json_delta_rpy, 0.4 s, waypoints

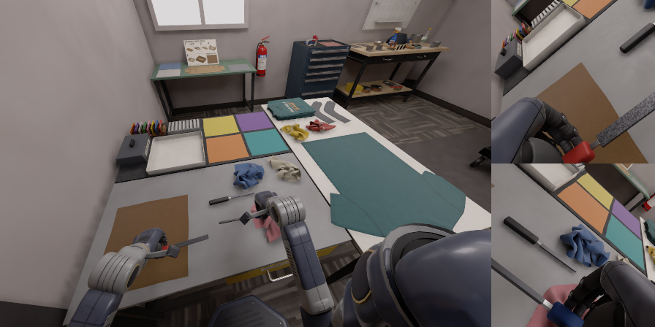R 401 -157 893, 0 0 -100, 100 1 0, 15, tips 15 30 124, 20 61 125, 4 61 125, -12 60 121, -28 57 109. L 376 203 864, 0 0 -100, -100 0 0, 16, tips 15 -30 124, 21 -61 125, 4 -61 126, -13 -60 122, -28 -57 109. Base. Head -15 45. Camera 110 -15 1479, 68 -19 -71, -26 -97 0

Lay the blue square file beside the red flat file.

{"right": {"position": {"x": -0.1, "y": -3.6, "z": -0.3}, "rotation": {"roll": 0.2, "pitch": 0.0, "yaw": 0.0}, "grip": 0.01, "thumb": {"thumb_x": 0.1, "thumb_y": 22.0, "thumb_z": -8.0}, "index": {"index_x": 0.3, "index_y": -14.2, "index_z": -5.0}, "middle": {"middle_x": 0.4, "middle_y": -5.7, "middle_z": -2.9}, "ring": {"ring_x": 0.1, "ring_y": -2.3, "ring_z": -0.9}, "little": {"little_x": 0.1, "little_y": 0.0, "little_z": 0.0}}, "left": {"position": {"x": -0.2, "y": -3.6, "z": 1.3}, "rotation": {"roll": 0.2, "pitch": 0.0, "yaw": 0.0}, "grip": 0.00, "thumb": {"thumb_x": 0.0, "thumb_y": -19.3, "thumb_z": -6.1}, "index": {"index_x": -0.7, "index_y": 13.5, "index_z": -4.6}, "middle": {"middle_x": 0.2, "middle_y": 3.6, "middle_z": -1.2}, "ring": {"ring_x": 1.2, "ring_y": 3.5, "ring_z": -1.7}, "little": {"little_x": 0.1, "little_y": 0.0, "little_z": 0.0}}, "base": {"forward": 1.7, "left": 16.9, "turn_left": 0.0}}
